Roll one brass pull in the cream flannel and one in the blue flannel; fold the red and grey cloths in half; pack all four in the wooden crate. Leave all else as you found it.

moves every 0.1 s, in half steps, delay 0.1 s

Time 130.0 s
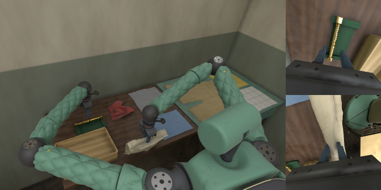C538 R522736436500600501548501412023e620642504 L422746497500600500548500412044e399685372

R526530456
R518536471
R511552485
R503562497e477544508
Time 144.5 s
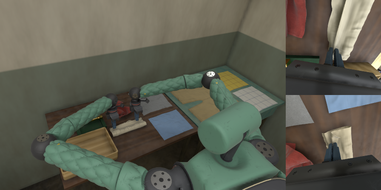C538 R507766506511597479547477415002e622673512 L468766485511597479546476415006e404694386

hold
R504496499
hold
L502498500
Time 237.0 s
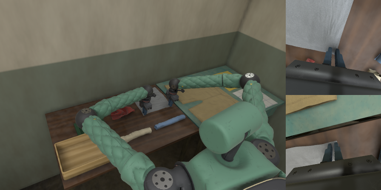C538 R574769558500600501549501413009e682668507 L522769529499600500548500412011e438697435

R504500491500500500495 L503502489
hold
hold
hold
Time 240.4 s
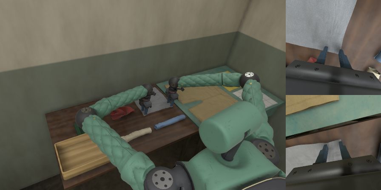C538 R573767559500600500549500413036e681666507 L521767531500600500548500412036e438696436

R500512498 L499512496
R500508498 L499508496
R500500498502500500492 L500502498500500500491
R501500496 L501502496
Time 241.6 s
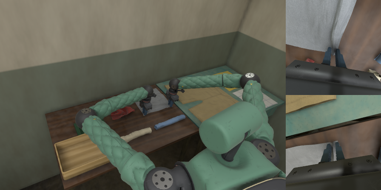C538 R574769557499600501549501413010e682668507 L522769529499600500548500412010e438697435

R504500491500500500495 L502502491500500500495
R504500491500500498495 L503502489498500500495
R504500491 L503502489
hold
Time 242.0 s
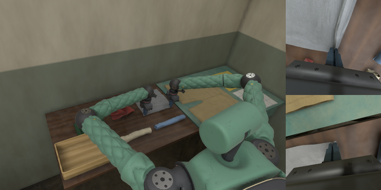C538 R575769556500600501549501413003e683668506 L522769528499600500548500412003e438697435

L501502494
hold
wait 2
R505490488 L503492489
R508482484 L508482482
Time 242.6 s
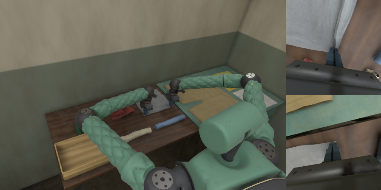C538 R575769555500600501549501413003e683667506 L523769527499600500548500412003e438697435

R511480479 L511480477
R512484474e502498500 L512482472
R513488470e504500499 L514490472
R514490472e506502499 L514492472
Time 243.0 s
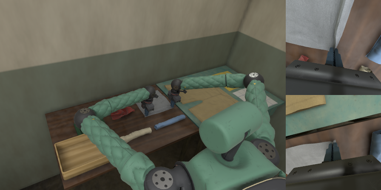C538 R578766551500600500549500413003e687666505 L525766523499600499548500412003e436696434

R511492477e504504499 L511492477
R506490484e500500500 L506490484
R501486494 L502486493
R497478505 L497480503
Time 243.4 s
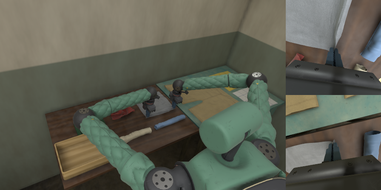C538 R580765547500600501549501413003e690664504 L527765519499600499548500412003e436695433

R487468522 L485470522e511488512
R477460539 L477460539e511484512
R467450551 L470450553e516480517
R465444558 L467446558
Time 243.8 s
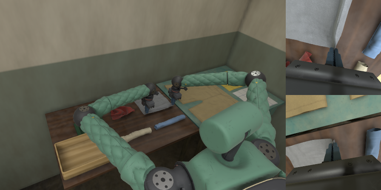C538 R577759553500600500549500413003e688662504 L524759525499600499548500412003e436692434

R463442560 L464444562
R465450558 L465450560
R467462558 L465462558502500500500
R468476555e434512518 L468478555e527496526
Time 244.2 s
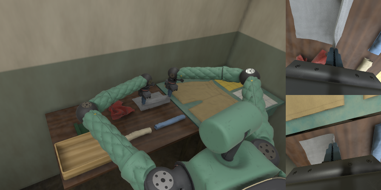C538 R569749566500600500549500413003e679660506 L517749538499600499548499412003e439687437

R468500553e431522519 L466500554
R468520553e427534520 L468518553
R469538551e425546521 L469540551
R471546548e426550518 L473550548
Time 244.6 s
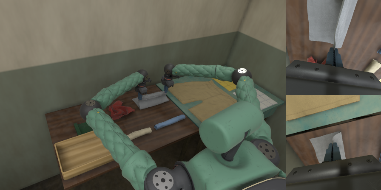C538 R563750578500600500549500413003e668662509 L511750550500600499548500412003e444687441

R474550544e430552515 L473552542
R476550537e430556515 L478550536
R482542527e441550510 L482542527
R488532519e450544508 L486532520
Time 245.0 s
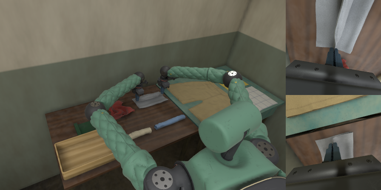C538 R558761587500600500549500413003e657669512 L506761559500600499548500412003e449692445

R494518508e462532505 L492518508
hold
hold
R500494498
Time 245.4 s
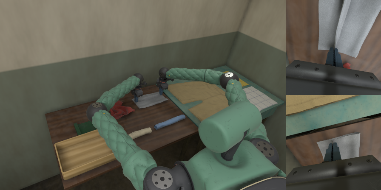C538 R557765589500600500549500413003e653672513 L504765561499600500548500412003e451695446

hold
hold
L500498498
R498500500 L498500500
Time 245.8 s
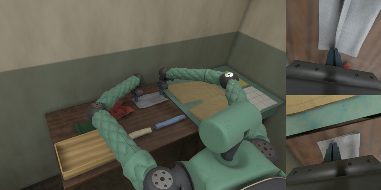C538 R557765589500600500549500413003e653672513 L504765561499600500548500412003e451695446

R494504508 L495506505
R492510510 L494512508
R492514510 L494514508
R493512506500500500511 L494510508500500500511
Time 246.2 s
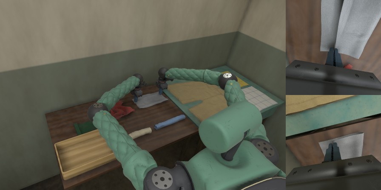C538 R556767591500600500549500413003e651674513 L504767562499600500548500412003e452696447

R493502506 L494502508
R494496508502500501519 L496498507500500500519
R494494508 L495496505
R494496510 L494498508
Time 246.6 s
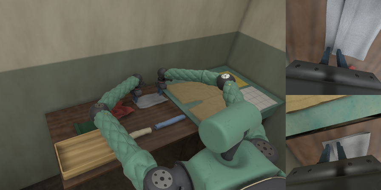C538 R554768593499600501549501413022e649675513 L502768564499600499548500412022e453697448

R493496512 L491498513
R489496515 L489498515
R487496515 L488496517
R486496518500500500503 L488496517502500500503
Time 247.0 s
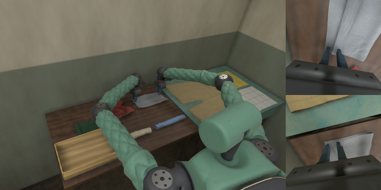C538 R553768596499600501549501413022e646677514 L501768568500600499548500412022e455697449

R488496519 L488496517
R488496517 L488498517
R488496517 L488498519
R490494517 L488496517
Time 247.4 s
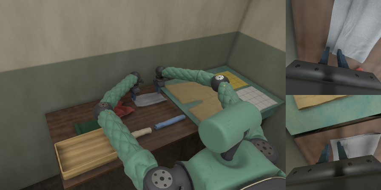C538 R550768601499600500549501413025e639679514 L498768572500600500548500412025e459698451

R490494517 L487494515500500500497
R490484511 L493486512e541498525
R495472503 L497472505e531492519
R503452495500500500503 L501452496500500502503
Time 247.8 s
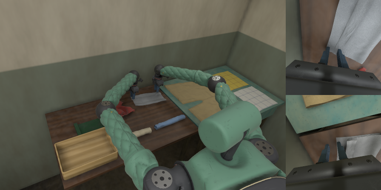C538 R548767604499600500549501413025e635680513 L497767575500600499548499412025e462697453

R510438481 L506438482
R519430467502500500505 L517432467500500500505
R528436448e539462499 L528436446
R527452450e531472499 L526452448
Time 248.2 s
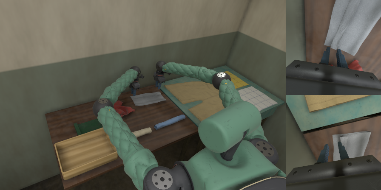C538 R551755600499600501549501413030e641673513 L499756571499600499548500412022e458691451

R513474470e502500501 L513476470
hold
hold
L500500500
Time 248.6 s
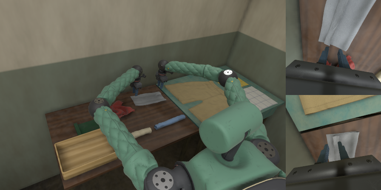C538 R553751595499600501549501413030e649668513 L501751566499600499548500412030e453688448

hold
hold
hold
hold
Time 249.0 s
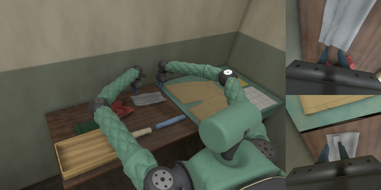C538 R554751595499600501549501413030e649667513 L502751566499600499548500412030e453688448

R500498498
hold
R499498494500502500497 L501500496502500500497
R496510476500506500500 L509510496502504500500
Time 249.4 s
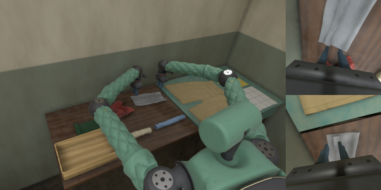C538 R554751595499600501549501413030e649668512 L502752566499600499548500412030e454688448

R491524457500510500500 L517522496500508500500
R491532447500510500500 L524530496500512500500
R490530451502510500495 L522530497502512501495
R491528457502512500500 L517528496502512501500
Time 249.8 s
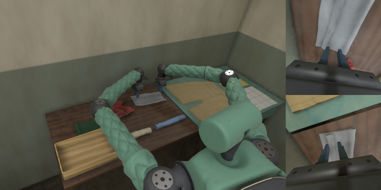C538 R552757587499600501543501410022e652668512 L505757566499600500542500409022e455691449

R491524463500512500497 L516524496502512500497
R496522474500512502500 L509524496500512500500
R498522482500510502500 L507522496500510500500e524518515
R500520492500508500500 L503520497
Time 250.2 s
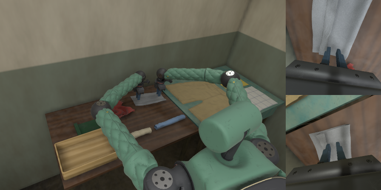C538 R551762581499600502535502406019e654669512 L508763566499600501535501406019e456694449

R499520494 L501516498502502500500
R497516497 L499518496
R499516496 L498514499
R500512498 L500512498
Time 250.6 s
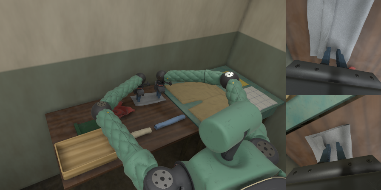C538 R551767580499600502533502406019e653671513 L508767566499600501533501406019e456696450

R501510498e476516502 L500510498
R500504498e474514502 L499506496
Re476520504 L499500496
hold
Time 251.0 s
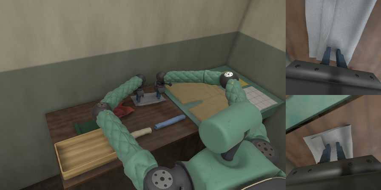C538 R551769580499600502533502406019e652671513 L508769566499600501533501406019e456697450

hold
R498500500500500500505 L498500500500500500505
R497500503500500500509 L499500502500500500509
R497500503 L499500502
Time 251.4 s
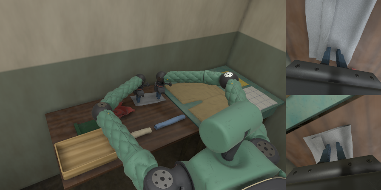C538 R551769580499600501533502406019e652672513 L508769566499600501533501406019e457697450

R499500502502500500500 L499500502
R498500500504500501500 L498500500502500501500
R498498499507500502500 L500500498504500501503
R498498499514500505500 L500498498514500505500
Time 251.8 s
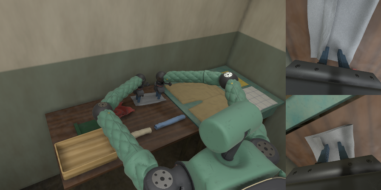C538 R550769581499600503533503406028e652672513 L508769567498600502533502406030e457697450

R498496500520500507505 L498496499522500507503
R498494500525500510500 L498494499527500508500
R498494500527500510510 L498494499527500508505
R498494500525500508500 L498496500525500508500e487500491
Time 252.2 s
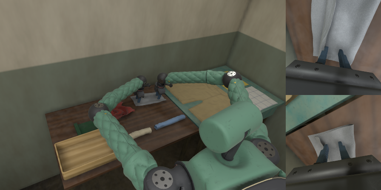C538 R550768582494598516532518407037e656670512 L508768567494599516532517407038e453696447

R498496500520500507500 L498496500520500507500
R498498500514500505500 L499498502512500505500
L498500500
hold
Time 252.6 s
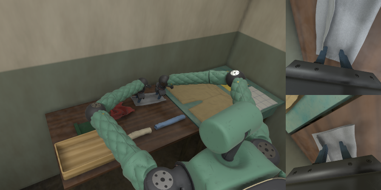C538 R550767582490595528531530410038e661667511 L508767567490596527531528409038e449694445

L500502498502500500500
hold
R500502498500500500507 L498502499500500500506
R499502502495500497500 L496502501496500499500
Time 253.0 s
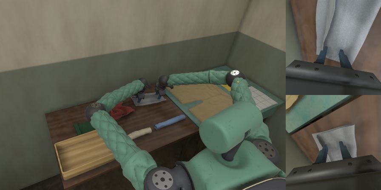C538 R550767582490596528531530410038e661667511 L508767567490596527531529409038e449694445

R497504505488500495514 L495504505489500497514
R496504507484500494500e454524507 L496506507484500494500
R495506505482500494508 L498508507482500494507
R496506507482500494500 L495506505482500494500
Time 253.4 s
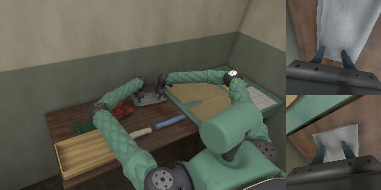C538 R550767584493598519532520408058e657668512 L507767569493598518532519407058e452695447

R495506505482500494508 L497506505482500494508
R496506507484500494500 L496506507484500494500
R496506507486500495508 L496506507486500495508
R496504507491500496500 L494504508491500496500
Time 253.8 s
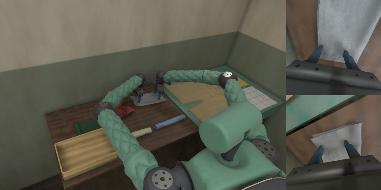C538 R549768586498600506533507406075e651672513 L507768571498600505532506406074e458697451

R497502505495500497505 L495502505496500499505
R497502505498500499500 L497502505498500499500
R497500503 L497500503
R497500503
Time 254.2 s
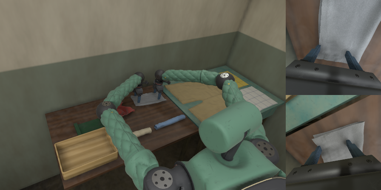C538 R548769587499600501533501406081e647674513 L506769572499600500532501405080e462698453

R498498500
R498492499 L498492499
R499482496502500500492 L498482499500500500493
R499464494 L499464496e517490510
